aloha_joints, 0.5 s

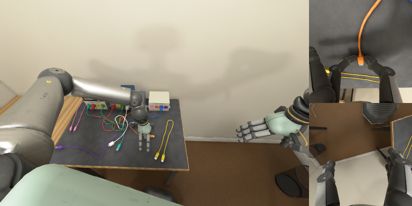R joints 144 57 -140 125 -74 20 59, 424 -331 275, 0 0 -100, 0 100 0, 126, tips 0 -75 145, 23 74 147, 0 74 147, -23 74 147. L joints 83 39 -113 108 -56 -9 -22, 449 139 19, 0 -17 -98, 100 4 -1, 14, tips 0 17 145, 23 -103 129, 0 -15 147, -23 -102 130. Torso joints 800. Base. Camera 130 18 703, 64 17 -75, 25 -97 0
[1.452, 0.683, -1.977, 1.882, -0.970, -0.160, -0.391, 0.11, 0.000, 0.017, 0.145, 0.023, -0.103, 0.129, 0.000, -0.015, 0.147, -0.023, -0.102, 0.130, 2.513, 1.000, -2.439, 2.189, -1.289, 0.357, 1.029, 1.00, 0.000, -0.075, 0.145, 0.023, 0.074, 0.147, 0.000, 0.074, 0.147, -0.023, 0.074, 0.147, 0.800, 0.000, 0.000, 0.000]

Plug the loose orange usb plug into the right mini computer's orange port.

[1.503, 0.664, -1.929, 1.787, -1.034, -0.056, -0.386, 0.00, 0.000, 0.011, 0.143, 0.023, -0.093, 0.138, 0.000, -0.005, 0.143, -0.023, -0.091, 0.138, 2.514, 1.000, -2.439, 2.189, -1.290, 0.359, 1.029, 1.00, 0.000, -0.075, 0.145, 0.023, 0.074, 0.147, 0.000, 0.074, 0.147, -0.023, 0.074, 0.147, 0.800, 0.000, 0.000, 0.000]
